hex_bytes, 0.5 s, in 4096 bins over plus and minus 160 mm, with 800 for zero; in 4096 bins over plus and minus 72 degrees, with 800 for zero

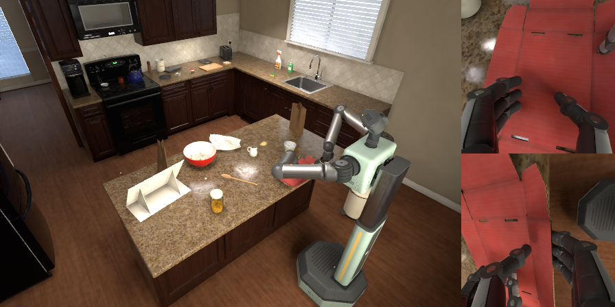R 651 1358 1607, -21 94 27, 59 34 -73, 23, tips 0 -20 145, 23 21 147, 0 21 147, -23 21 147. L 511 1362 1636, 27 84 46, 70 16 -70, 51, tips 0 35 145, 23 -34 147, 0 -34 147, -23 -34 146. Base. Camera 2303, 0 59 81, 100 0 0

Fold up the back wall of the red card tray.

7FC66D7A07157FB800F158008008008007E37ED8007D57EE8007D37F27F780A8078008008008BF80080D801800800800800800800800800800800800800
